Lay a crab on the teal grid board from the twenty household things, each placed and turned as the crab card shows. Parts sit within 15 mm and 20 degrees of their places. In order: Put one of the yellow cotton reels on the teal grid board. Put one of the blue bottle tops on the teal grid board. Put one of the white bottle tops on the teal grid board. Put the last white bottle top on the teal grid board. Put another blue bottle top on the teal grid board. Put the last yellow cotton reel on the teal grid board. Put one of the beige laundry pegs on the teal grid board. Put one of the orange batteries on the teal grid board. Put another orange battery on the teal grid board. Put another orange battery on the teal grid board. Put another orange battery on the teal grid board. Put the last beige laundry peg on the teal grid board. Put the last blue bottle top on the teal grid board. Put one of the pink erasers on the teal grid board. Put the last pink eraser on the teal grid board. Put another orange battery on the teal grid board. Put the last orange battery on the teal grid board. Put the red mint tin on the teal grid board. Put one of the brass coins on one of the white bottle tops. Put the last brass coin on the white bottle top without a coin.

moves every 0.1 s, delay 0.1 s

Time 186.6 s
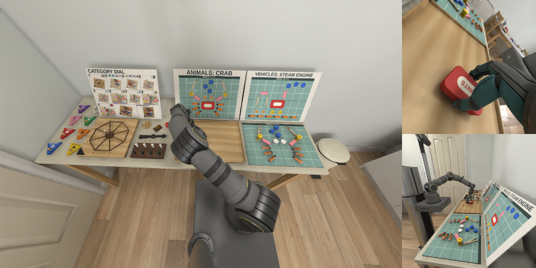C557 R501663351500600500588500453051t513508604i518572605m504572605e496581293

R555479493500515500500
R564489491500517500500
R568495491500518500500
R568498491500518500500
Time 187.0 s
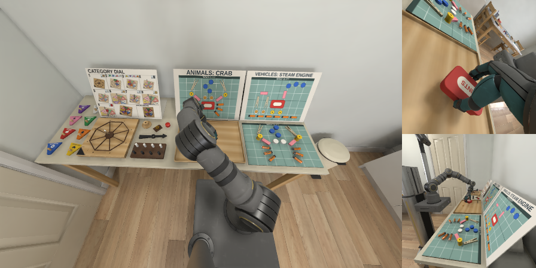C557 R518655349500600500580500439051t513508604i518572605m504572605e501572293

R568499491499519500500
R569500490499519499500e518499516
R568500490500519499500
R568499490500518499500
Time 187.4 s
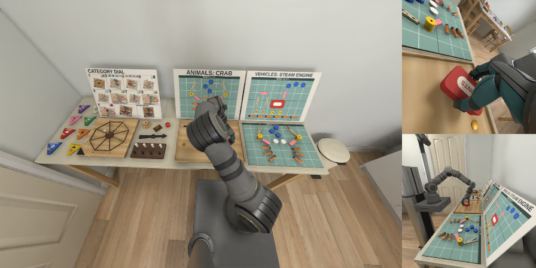C557 R542655345500600500564500423051t513508604i518572605m504572605e508569298

R568499491500518500500
R569499491500518500500
R569500491500519500500
R568500490500519500500
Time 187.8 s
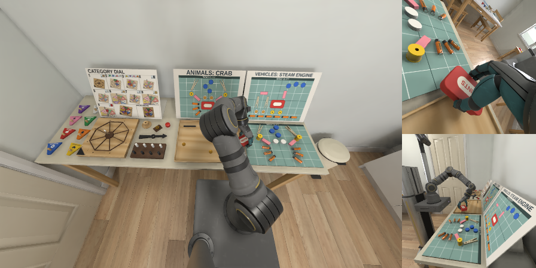C557 R566654342500600500545500411051t513508604i518572605m504572605e517570305

R568500490500519500500
R568499491500518499500
R568499491500518499500
R567502491500518499500
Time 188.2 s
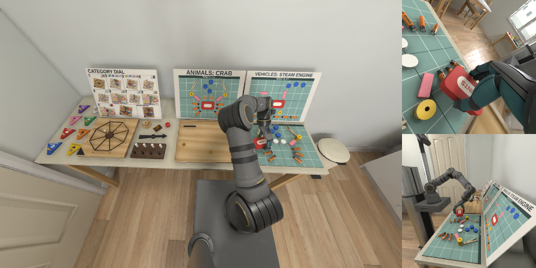C557 R590655339500600500522500403051t513508604i518572605m504572605e531575313

R566506490501518500500
R557512492501515500500
R542518494501511500500
R524518497500506500500
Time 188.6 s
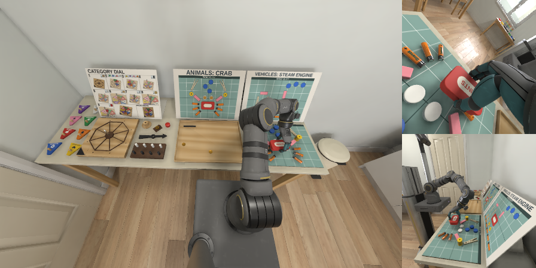C557 R613656335500600500501500400051t513508604i518572605m504572605e551583318

R511511498
hold
R500500500
R499499501501500499500
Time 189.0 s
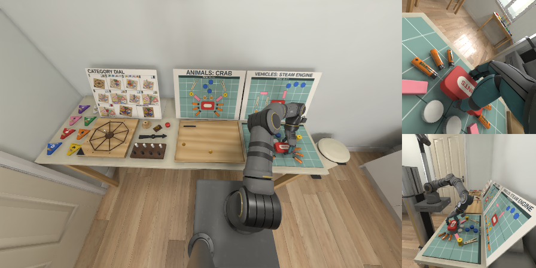C557 R619661334499600500495499400051t513508604i518572605m504572605e557588319

hold
R500499500
hold
R501504500
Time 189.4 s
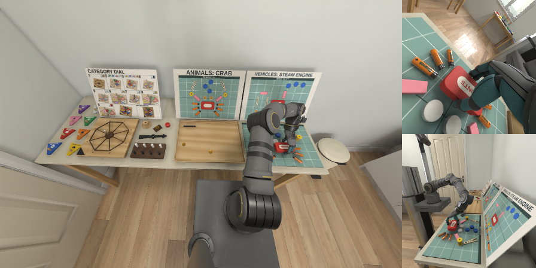C557 R619661335500600500495500400051t513508604i518572605m504572605e557588319

R501510500
R500514500
R500512500t502520498m499492499
R500508500
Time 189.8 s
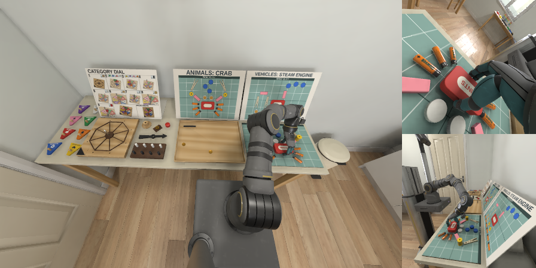C557 R619665334500600500495500400051t513508604i518572605m504572605e557589319

hold
hold
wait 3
R499500500
hold
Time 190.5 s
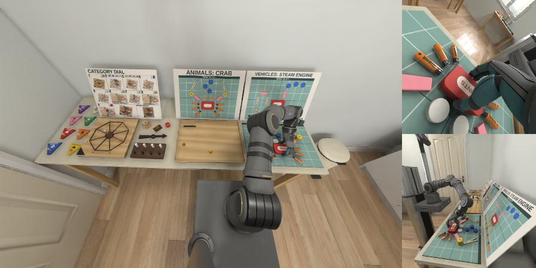C557 R619666334500600500495500400051t514508605i518572605m503572605e558590319

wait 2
R500501500t500515498i500490499m500495499
Rt500505500i500497500m500498500
Rt500499500i500501500m500501500
R500500500t500499500i500501500
R500499500t500499500i500502500m500502500
R500496500t500498500i500502500m500503500
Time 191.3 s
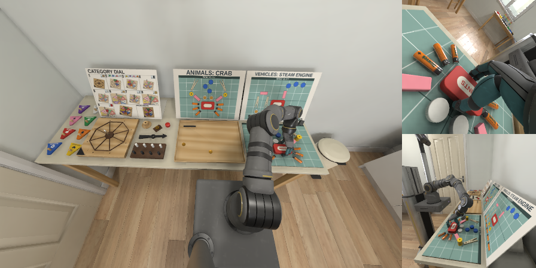C557 R619666334500600500495500400055t514506605i518573605m503573605e558590319

R499489500t500494500i500506500m500506500
R498480500t499494500
R490470500500498500500
R480463500499495500500
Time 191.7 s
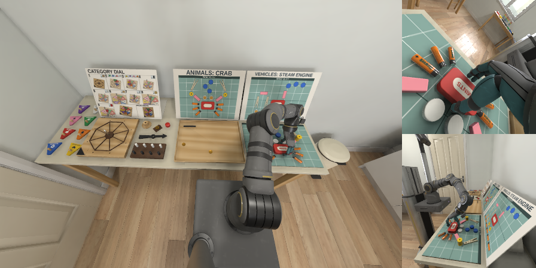C557 R618662335500600501496501400065t513501605i518579605m503578605e557588319

R462465499499491500500m501500500
R449473499499489500500
R439485498500487501500e444471484
R436494498500486500500e446476481
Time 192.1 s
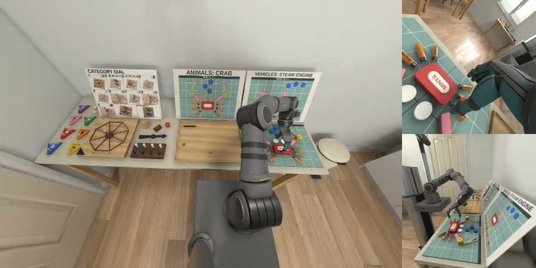C557 R605651334501600500506500400067t513499605i518579605m504579605e545577316

R434498498499485500500
R434500499499485500500
R434500499499485501500
R434500499499485501500
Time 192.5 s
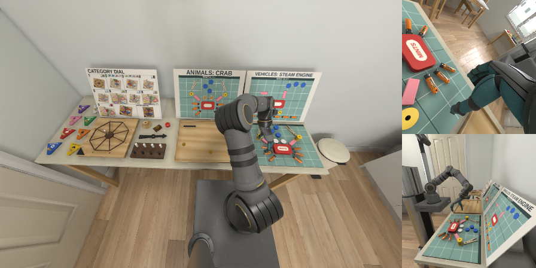C557 R582650334501600501524500403067t513499605i518579605m504579605e526569308

R434500498499485501500
R434500498500485500500
R435500498500485500500
R435500499500485500500
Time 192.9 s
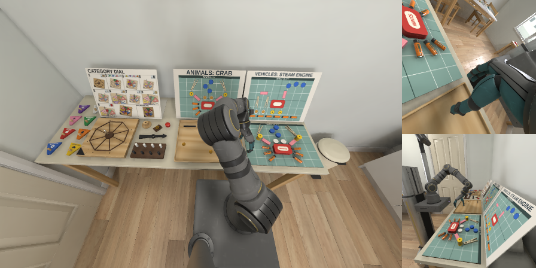C557 R558650333501600500542500409067t513499605i518579605m504579605e514563298

R435500499499485501500
R435500499499485501500
R436502499499485501500
R440504499500486501500
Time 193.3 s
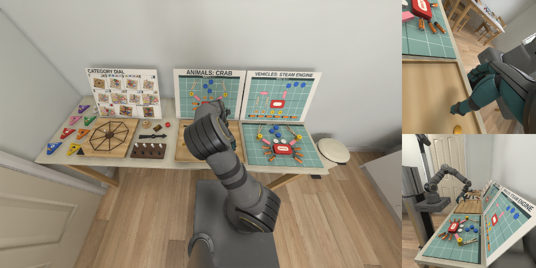C557 R535650333500600500558500419067t513499605i518579605m504579605e507561288

R451509499500489500500
R465512499500492500500
R481510500
R493505500500498501500
